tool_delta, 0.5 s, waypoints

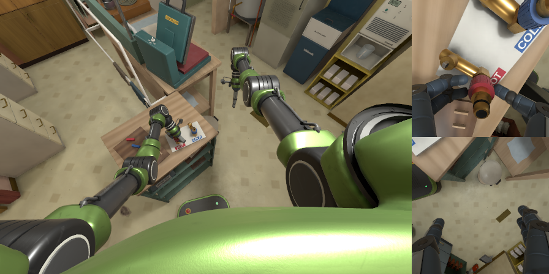R 164 753 649, -1 100 10, -3 -10 99, 126, tips 0 -75 146, 12 74 147, -12 74 147. L -182 899 421, -1 100 1, 81 1 -59, 37, tips 0 28 129, 12 -27 131, -12 -26 131. Base. Camera 956, 0 90 44, 100 0 0

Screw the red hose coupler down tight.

R500500500 L500501499499500363500t500499500i500500500m500500500 B500500500
